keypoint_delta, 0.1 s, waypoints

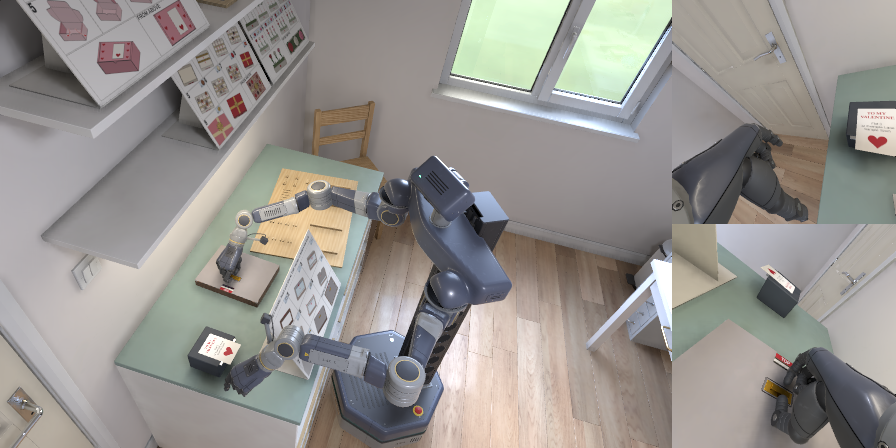R -268 1388 1062, -3 100 -6, -39 -7 -92, 7, tips 17 31 106, 18 63 108, 7 44 72, -10 41 61, -21 39 56. L -144 1231 577, -6 99 11, 90 1 43, 62, tips 15 6 125, 15 -99 125, 6 -43 74, -9 -40 66, -21 -39 60. Base. Camera 1422, 7 70 71, 100 -9 0

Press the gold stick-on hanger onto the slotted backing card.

R501499500501501505498500496t500501500i499500500m500500502r500500502l500500501 L500501500496500498503500504t500500500i500500500m500499500r500500500l500500500 B500500500
